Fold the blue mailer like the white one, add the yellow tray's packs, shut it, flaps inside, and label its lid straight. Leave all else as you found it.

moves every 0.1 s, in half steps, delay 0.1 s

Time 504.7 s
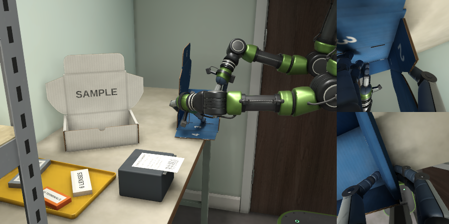C520 R551615606478597510544500590030t500464646i512509647m488514648e655575604 L514610556488553584406466509085t500522646i512413640m488426647e621574498

R503494506t500511498i500494497m500492497
R503492506t500520495i500489494m500486494
R501494506t500522493i500488493m500485493
R500496504t500521493i500489494m500486493
Rt500523493i500488494m500485493
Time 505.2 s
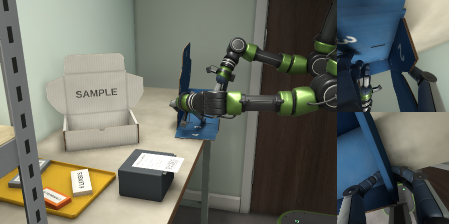C520 R551614607478597510543500590021t500469645i512504645m488510645e655575605 L514610556488553584406466508085t500521646i512413640m488426647e622574498

Ri500489495
Rt500522493
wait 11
R503500506492502501500
R503502506482502504500
R503502508476502504500
R503502506476502504500i500491496
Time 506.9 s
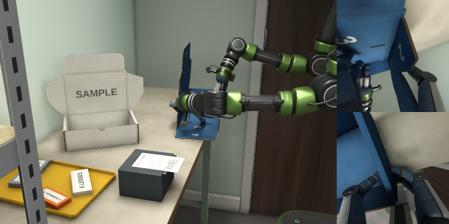C520 R551615607477597504543506590021t500469645i512503644m488509645e656575605 L514610556488553584406466508085t500521646i512413640m488426647e622574498

R501502506478500504500
R501502506480500504500
R500500504486502503500
hold
hold
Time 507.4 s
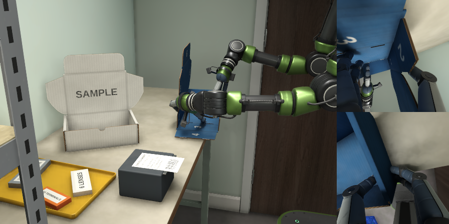C520 R551615607475596491543520588020t500469644i512503644m488509645e656575606 L514610556488553584406466508085t500521646i512413640m488426647e622574498

hold
Rt500507501i500493497
Rt500510503
Rt500510502
Rt500512500m500487494
Rt500512499
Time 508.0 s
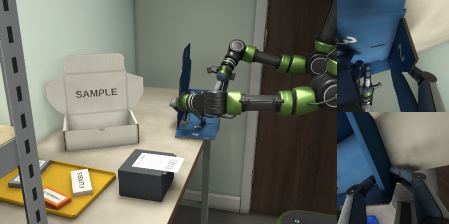C520 R552615607474596490543521588020t500468648i512502644m488508645e656575606 L514610556488553584406466509085t500521646i512413640m488426647e621574498

hold
Rt500512500i500495497
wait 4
R500500500498502500500
R500500502494502501500
R500498504492502501500
R500498504490500501500
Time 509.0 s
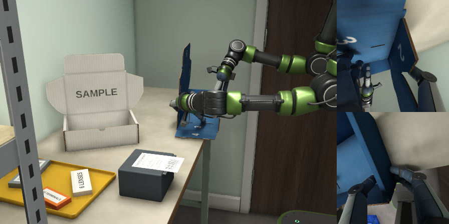C520 R552614607474596487543523587020t500468650i512502644m488508645e656575607 L514610556488553584406466508085t500521646i512413640m488426647e621574498

R500498504490500501500
R500498504490502503500
R500498504492502503500t500512499
Ri500497498
Rt500512500m500489495
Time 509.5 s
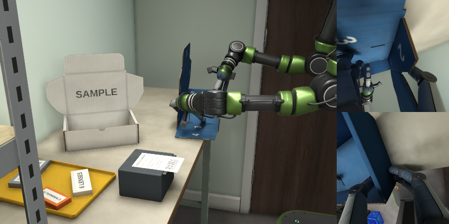C520 R552614608472594481542530586020t500466650i512500643m488507645e656575607 L514610556488553584406466508085t500521646i512413640m488426647e622574498

Ri500498499
Rt500512500
Rt500512500
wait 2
R498498498516502496500
R498498496531502493500
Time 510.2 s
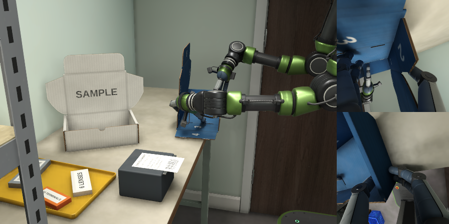C520 R552614608472594481542530586020t500467653i512500643m488507645e656575607 L514610556488553584406466508085t500521646i512413640m488426647e621574498

R497496494543502490500
R497498494547502489500
R497498494547502489500
R499500494547502489500
R499500494547502489500
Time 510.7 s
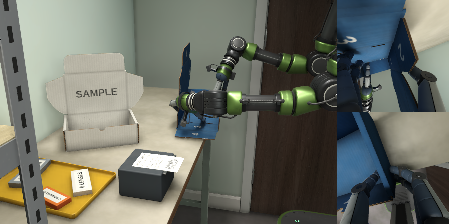C520 R551613607478597510543501590022t500466653i512502644m488508645e655575605 L514610556488553584406466508085t500522646i512413640m488426647e621574498

R499502494545502490500
R500502498533502493500
Ri500493497
R500506504510502497500i500492496
hold
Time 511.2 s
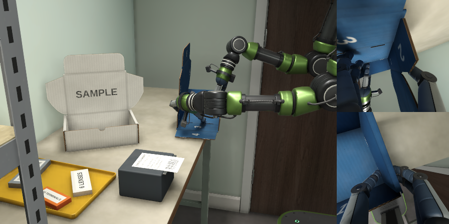C520 R551612606481593531543479588025t500466653i512505645m488509646e653574603 L514610556488553584406466508085t500522646i512413640m488426647e621574498

hold
R503506506500502498500
R503502508494502501500
R503502510486502501500
R503502510482502502500
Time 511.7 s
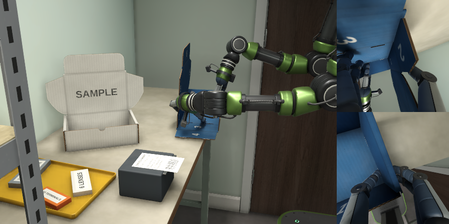C520 R551612607481594528543482589024t500465653i512504645m488508646e654574603 L514610556488553584406466508085t500522646i512413640m488426647e621574498

R503502510482502502500
R503502510480502504500
R501502510480502504500
R501502510480502504500t500513500i500496498
R501500510478502504500m500491496
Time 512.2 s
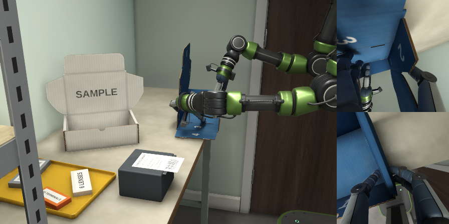C520 R552612608479597513543497590022t500464653i512501643m488506644e655575605 L514610556488553584406466508085t500522646i512413640m488426647e622574498

R501500508480502504500i500498499m500493496
R501500506486502503500t500514500i500499500m500493497
Rt500513500m500494497
R500498504
hold
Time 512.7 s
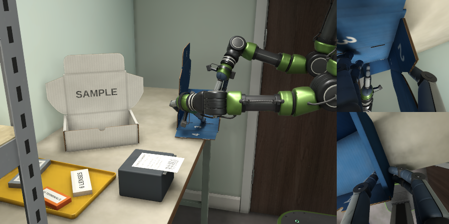C520 R552613608477597502543509590021t500464654i512499643m488504644e655575606 L514610556488553584406466508085t500522646i512413640m488426647e622574498

hold
Lt500499500i500498499
Lt500501500i500501500
Lt500502500i500500499
Lt500503500i500499500
Lt500503500i500499500
Lt500511500i500502502
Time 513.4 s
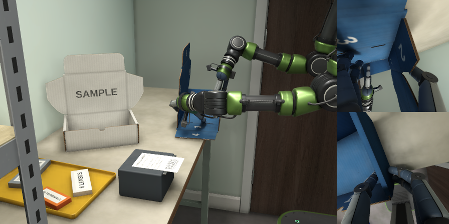C520 R552612608477597502543509590021t500464654i512499643m488504644e655575606 L514610556488553584406466509088t500525646i512414640m488426647e622574498

Lt500520500i500508505
Lt500526499i500512506
Lt500526499i500515507
Li500517508
L501504488i500519508
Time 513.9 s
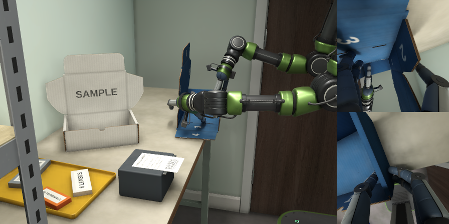C520 R552612608477597502543509590021t500464654i512499643m488504644e655575606 L514610555489554584406467509118t500556646i512416642m488426647e622574498

L495486468499502510500t500503500i500521509m500501500
L488470435499502506500i500522508m500503500
Rm500496498 L484460399496504500500i500519506m500505500
Rt500511500m500494497 L503456385493508495500i500501500m500506500
Ri500498499m500492496 L532454390489514493500i500491497m500506500
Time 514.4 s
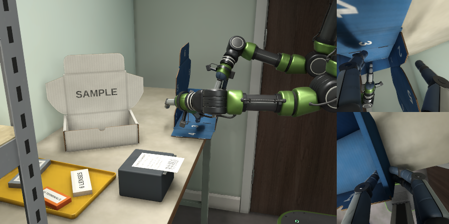C520 R551613609477597502543508590020t500466655i512501644m488505644e655575606 L513605541491555583406468511107t500559645i512438651m488432647e621574495

L558454416482520496500i500488496m500506499
Rt500510500i500497498 L574458453474526500500m500506500
L570466493468528505500m500506500
L551476531465528507500i500499499
L534486557463526508500i500502500m500503500
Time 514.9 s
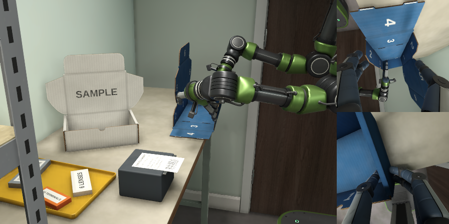C520 R552612609477597502544508590020t500466655i512501643m488505644e656575606 L525597532504570571410472532108t500559645i512427647m488440647e625574494

L523492570461524508500i500504500
L519492575459522510500i500506500
L519492575459522510500i500506500
L519492575459522510500i500506500
L519494575461522510500i500506500
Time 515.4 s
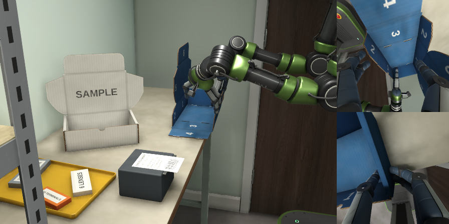C520 R552612609477597502544508590020t500466655i512501643m488505644e656575606 L530596547509589545419480555104t500559645i512435647m488442647e621574499

L517498571461522512500i500507500
L512502567463522514500
L510508561465524517500
L507514556466524521500
L505518550468526523500
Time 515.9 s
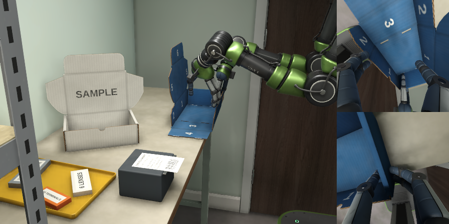C520 R552612609477597502544508590020t500466655i512501643m488505644e656575606 L532597561503598518432489572100t500559645i512442647m488442647e618572506

L502522546468526523500
L502524546470526523500
L502526546470526525500
L502542546472524525500m500508502
L502562544476522524500m500514503
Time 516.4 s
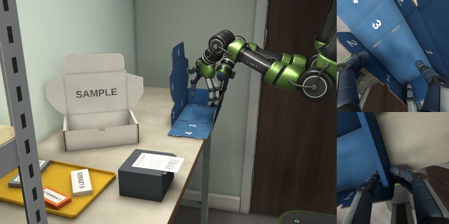C520 R552612609476597502544509590020t500466655i512501643m488505644e656575606 L532601570488599493449499586109t500559645i512442647m488425642e617571513

L501580536484518520500m500523506
L500592522m500533509
L495594511503506510500m500547513
L490590501m500559515
L490584497m500545519
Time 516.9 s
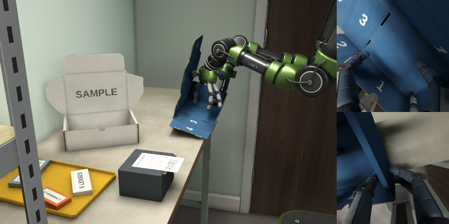C520 R553612609476597502543509590020t500466656i512501643m488505643e655574606 L533609575482596479454511588119t500557645i512442647m488400630e615569518

R492504499500500498500t500510500 L492506499500500498500m500543518
R494504499t500510500 Lm500542519
Rt500510500 Lm500539517
Rt500510500 Lm500536514
Ri500496498 L504508500
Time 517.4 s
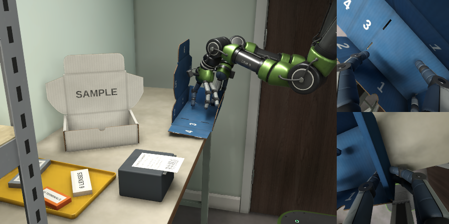C520 R551612609477597501543509590018t500468656i512501643m488505643e655575606 L531609575486595474455518588118t500559646i512442647m488405633e613568521

Lm500536514
Lm500535513
Lt500498500i500501500m500521510
Lt500490501i500508501m500507504
L500498498509502507500t500496500i500504500m500506501
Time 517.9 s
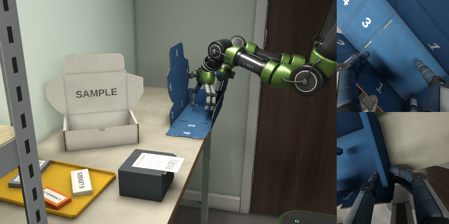C520 R551612609477597501543509590018t500468656i512501643m488504643e655575606 L532610576484596478455513588100t500556646i512443647m488436647e615569519

L492502505519510510500t500498500i500504500m500510500
L485510507525514514500m500508498
Rt500510500 L485520509523514512500t500495500i500503500m500498500
L489528509515510509500t500500499i500500499m500500499
Rt500511500 L495530507t500501500m500502500
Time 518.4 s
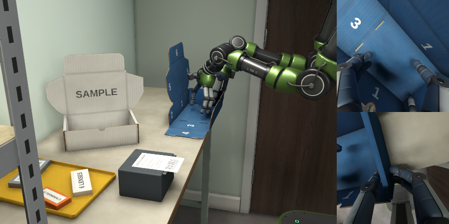C520 R552612609477597502543509590018t500468657i512501643m488504643e656575606 L529613578475597493461497592089t500551646i512448647m488443647e618571514

L498528504504502502500
L500526502i500499500
L502526500
L502534500m500503501
L502536498m500504502
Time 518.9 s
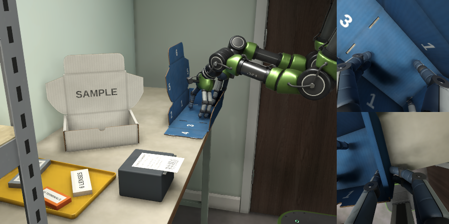C520 R552612609476597502543509590017t500468657i512501643m488504643e655575606 L528616579475597493462497593092t500554646i512447646m488443645e617570515

L504536496m500506503
Lm500508504
Lm500509504
Lm500510504
Lm500511505
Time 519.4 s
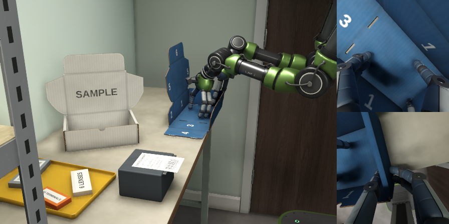C520 R552612609476597502543509590017t500468657i512501643m488504643e655575606 L528616579476597491462500592093t500554646i512447646m488442644e616570516

Lm500512505
Lm500513505
Lm500514505
Lm500514505
Rt500504500i500505503m500506503 Lt500503500i500497500m500512505
R500502498502504500500t500487498i500499500m500500501 Lt500511499i500489500m500503505
R500502498504510500500t500481495i500492496m500493497 L503534494509502505500t500514500i500486500m500499505
R500504498506514499500t500490496i500487493m500487494 L503536494509504505500m500496505
R498504496508514499500t500499497i500491495m500490495 Lm500495503
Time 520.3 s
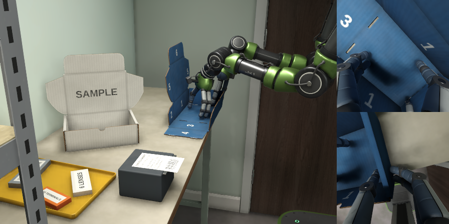C520 R552613609477597504546508588029t500455654i512499643m488504643e656575605 L528616580476597490462500592110t500566646i512436647m488441648e615570517

R497504492508514501500t500506498i500495498m500494497 L505540487508504503500m500494501
R495504490508514501500t500506498i500496499m500494498 L504542484508504503500m500494500
R495506490506512499500t500505498 L504542482508504503500m500494499
R495508490506506497500t500505499i500495499m500492498 L504542482508506503500m500492498
R493510491506502497500t500503498i500494499m500490497 L502542482506506503500m500491497
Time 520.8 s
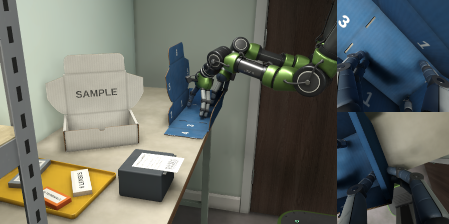C520 R552613609477597511555503584023t500459651i512496642m488502643e658575604 L528616581476597489463501593116t500569646i512433647m488439650e615569517

R493512489506502497500t500499499i500495500m500491498 Lm500490497
R495512488504504498500t500493498i500496500m500492498 Lm500489496
R497510486502508498500t500487499i500498500m500493498 Lm500490497
R499508486498514498500t500485499i500499500m500494498 L504536482m500491497
R503508486498522496500t500487498
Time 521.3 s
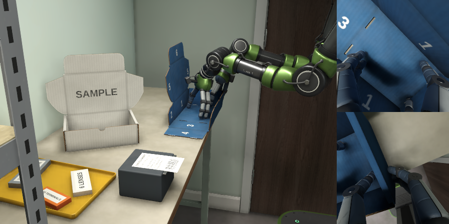C520 R551615609479597515558500582034t500450649i512497645m488504646e657575604 L527617580476597489465502593121t500569645i512433647m488429646e615569517

R504508484495528494500t500491498i500499499m500494497 Lt500499500
R506508481495534494500t500494498i500499499m500494497 Lm500500501
R506506479494538497500m500494498 Lm500501501
R506504477494542497500t500498500i500499500 Lt500498500m500503501
R506504477494544497500m500490497 Lm500504502
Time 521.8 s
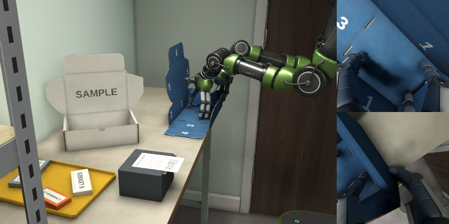C520 R553616607485598516575500566051t500437646i512499646m488511649e659575603 L527617580476596490465501594123t500570645i512433647m488426645e615569517

R508504475494546497500i500499500 Lt500498501m500505502
R507504473494546497500t500502500i500497499 Lm500506503
R505504471492546497500t500503500 Lm500507503
R505504469492546497500m500483494 Lm500509504
R503502468492544499500t500501500 L507530485506502501500t500498501m500510504
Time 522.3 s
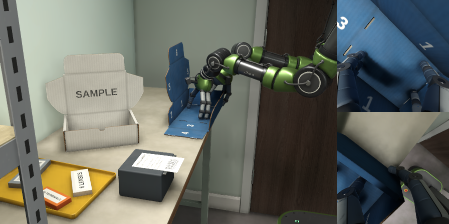C520 R554617605493599516592500539054t500437647i512500647m488517651e659575602 L527617580476596490465501594123t500570645i512433647m488426644e615570517

R500496482494534501500t500499500m500487496 Lt500497501m500511504
R499494490t500498500i500495498m500487496 Lm500511504
R502492496t500498500i500496498m500488496 Lt500496501m500512504
R502490500t500498500m500489496 Lm500513505
R503490506 Lm500513505
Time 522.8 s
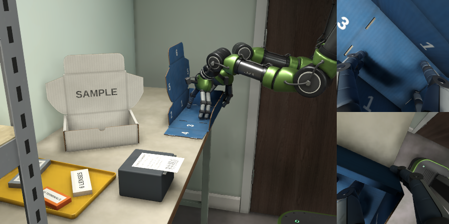C520 R555616604496599514598500522055t500435646i512502648m488512650e659575602 L527617579476597489465502594123t500570645i512433647m488428645e615570517

R501490510t500501500i500495498m500490496 Lt500496501m500514505
R501492514t500504500i500495497m500489495
R502494516t500505501i500495498 L503532490t500496501m500513504
R502496518t500504501 Lm500513504
R500498516t500501501i500499500m500491497 Lm500514504
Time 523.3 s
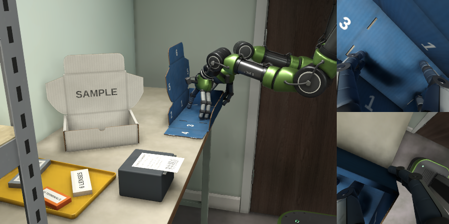C520 R556615606496599514598501522051t500436646i512497645m488509648e660575602 L527617579476597489465502594120t500569645i512433647m488430646e615569517

R499498514i500501500m500493497
Ri500501500 Lm500515505
Rt500505501i500500499m500493497 Lt500497502
Rt500507501i500498499m500492497
Lt500498501m500515504
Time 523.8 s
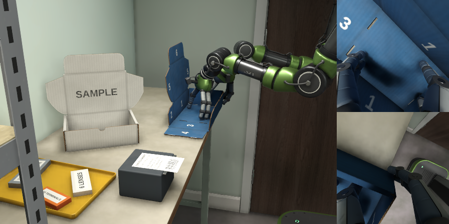C520 R557615607496599513597501524052t500433646i512497645m488507648e661576602 L528617579477597489465502593119t500568646i512433647m488431646e615569517

Lm500516504
Lt500499500
Rt500505501i500501500m500493497
Rt500500501i500507500m500507499 Lm500516504
Rt500501500 Lm500517504
Rt500501500i500507500m500507499 Lt500499500
Ri500508500m500509500
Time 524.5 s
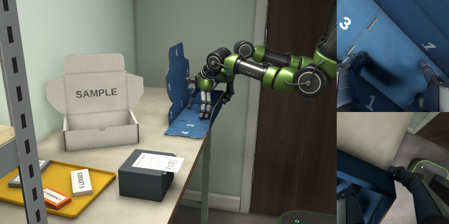C520 R557615608496599514597501524058t500432645i512501644m488512647e660575602 L528617579477597489465502594119t500568646i512433647m488431646e615569517

Ri500509501m500512501
Ri500510502m500513502 Lm500518505
Rt500502501i500511502m500514502 Lt500500501
Ri500512502m500514501
Ri500511501m500513500 Lm500519505
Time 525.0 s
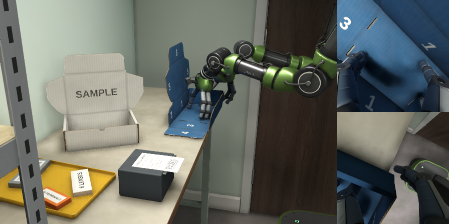C520 R557615608496599514597501523073t500431645i512514646m488528648e661576602 L528617579477597489465502594119t500568646i512433647m488431646e615569517

Ri500512501m500510500
Ri500512501 Lt500500499
Ri500512501m500503500 Lm500519505
Ri500512500
Ri500511499 Lm500520505
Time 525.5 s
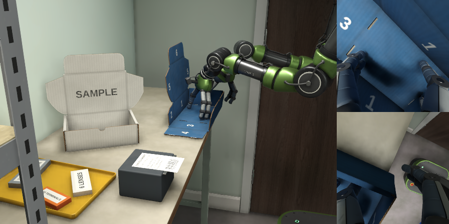C520 R557615608496599514597501523088t500431645i512531648m488540649e661576602 L528617579477597489465502593119t500568645i512433647m488431646e615569517

Ri500509499
R501498506504504498500
R505492506509504493500
R505486508513504491500i500501500 Lm500521505
R505484510515504491500
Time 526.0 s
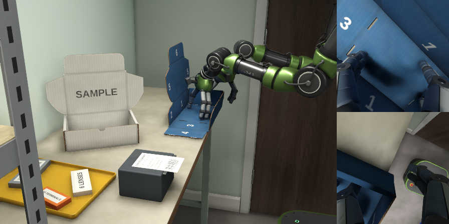C520 R557614608498599516597498523094t500429645i512541647m488540648e659575602 L528617579477597489465502593119t500569645i512433647m488431646e615569517

R505488512 Lt500501500
R503492514
R504494518
R504496520 Lm500521505
Lm500521505
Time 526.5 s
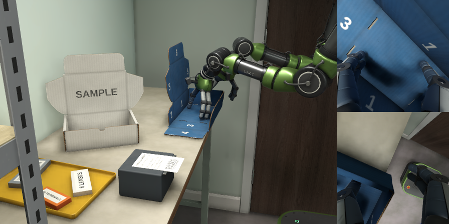C520 R558612609501598521597494524098t500426643i512541647m488540648e658575602 L528617579477597489464503593120t500569645i512433647m488432646e615569517

Lt500500501
Lm500521505
Lt500499501
hold
Lt500499500
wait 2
R496500500
R493500489 Lt500499500
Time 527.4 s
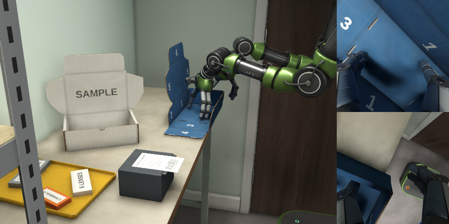C520 R558612609501598521597494525099t500425643i512541647m488540648e658575602 L528617579477597489465502593120t500569646i512433647m488432646e615569517

R490508481 Lm500522505
R492516481 Lt500499500
R494524482
R495524486
R495520490 Lm500524505
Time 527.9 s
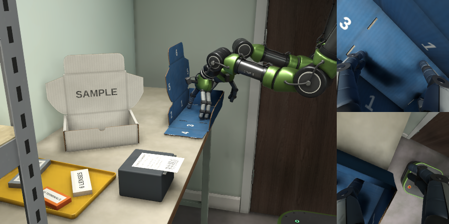C520 R557614606501598522597494522092t500432645i512541647m488540648e658575602 L528617579477597489465502593119t500568646i512433647m488431646e615569517

R498514496
R500508504
R503504510
R504502516 Lm500524505
R504500516
